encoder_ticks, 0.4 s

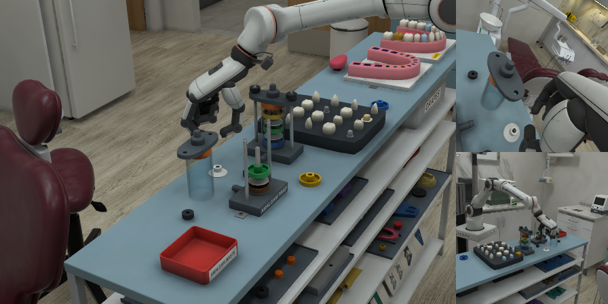R joints 15 38 68 14 52 -56, 814 -110 92, -1 5 -100, 97 23 0, 12, tips 24 43 155, 25 90 157, 9 62 98, -14 58 86, -31 57 77. Torso joints 482. Base. Camera 558 1311 802, 14 -88 -46, -99 -13 -5
2224,2478,2823,2204,2642,1411,12,24,43,155,25,90,157,9,62,98,-14,58,86,-31,57,77,482,0,0,2048

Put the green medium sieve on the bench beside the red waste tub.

2197,2377,2861,2144,2701,1463,11,24,44,155,25,90,157,9,62,105,-13,55,91,-31,57,82,482,0,0,2048
